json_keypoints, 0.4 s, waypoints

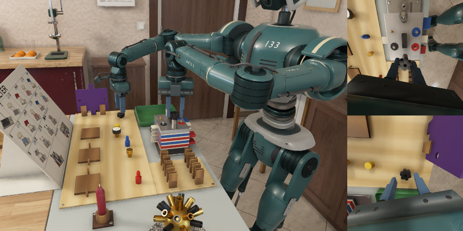R 507 -368 49, 0 0 -100, 7 -100 0, 46. L 407 -35 143, 0 0 -100, -90 44 0, 31. Base. Camera 785 733 522, -40 -82 -41, -90 43 2
{"right": {"points": [506.9, -368.3, 168.7, 504.8, -335.5, 48.7, 509.7, -401.2, 48.8]}, "left": {"points": [407.2, -35.5, 263.1, 384.5, -23.9, 143.1, 430.1, -46.3, 143.1]}, "base": [0.0, 0.0, 0.000]}

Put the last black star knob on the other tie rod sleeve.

{"right": {"points": [507.3, -367.9, 168.7, 505.1, -335.2, 48.6, 510.0, -400.9, 48.7]}, "left": {"points": [408.6, -34.2, 263.0, 406.4, -25.1, 143.0, 409.8, -44.8, 143.1]}, "base": [-0.2, 0.1, 0.000]}
